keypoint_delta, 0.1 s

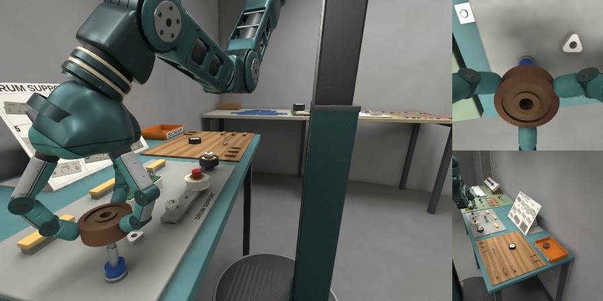R -144 153 226, 0 100 0, 80 0 59, 52, tips 0 -35 145, 29 17 140, -29 17 140. Base. Camera 234, 0 28 96, 100 1 0

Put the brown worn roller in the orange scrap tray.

R500500500512500509488500491t500506497i493496498m507496497 B504500500
